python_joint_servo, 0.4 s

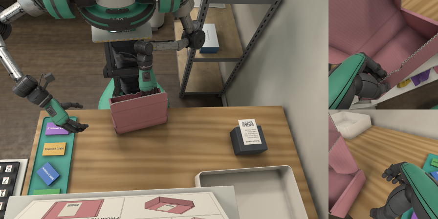R joints 11 69 -16 119 88 -45 27, 440 -190 902, -17 60 -78, 98 20 -6, 75, tips 15 2 124, 21 92 125, 4 92 125, -13 92 121, -27 94 108. L joints 10 30 -46 141 -5 -99 52, 325 75 839, -4 1 -100, -100 0 4, 1, tips 15 -37 125, 21 -53 126, 4 -52 125, -12 -52 122, -27 -54 109. Torso joints 252. Base. Camera 818 49 1696, -42 11 -90, 15 99 5
right.servo_j([0.192, 1.210, -0.282, 2.072, 1.534, -0.794, 0.465])
right.gripper.move(0.075)
right.move_thumb(0.015, 0.002, 0.124)
right.move_index(0.021, 0.092, 0.125)
right.move_middle(0.004, 0.092, 0.125)
right.move_ring(-0.013, 0.092, 0.121)
right.move_little(-0.027, 0.094, 0.108)
left.servo_j([0.170, 0.526, -0.811, 2.464, -0.093, -1.736, 0.912])
left.gripper.move(0.001)
left.move_thumb(0.015, -0.037, 0.125)
left.move_index(0.021, -0.053, 0.126)
left.move_middle(0.004, -0.052, 0.125)
left.move_ring(-0.012, -0.052, 0.122)
left.move_little(-0.027, -0.054, 0.109)
torso.move(0.252)
base.move(0.000, 0.000, 0.000)

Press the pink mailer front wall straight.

right.servo_j([0.077, 1.407, -0.260, 2.232, 1.123, -0.761, 0.826])
left.servo_j([0.276, 0.403, -0.844, 2.329, -0.085, -1.736, 0.867])
left.gripper.move(0.000)
left.move_thumb(0.017, -0.058, 0.117)
left.move_index(0.020, -0.041, 0.121)
left.move_middle(0.005, -0.049, 0.123)
left.move_ring(-0.012, -0.046, 0.120)
left.move_little(-0.028, -0.050, 0.109)
base.move(0.000, 0.000, 0.001)
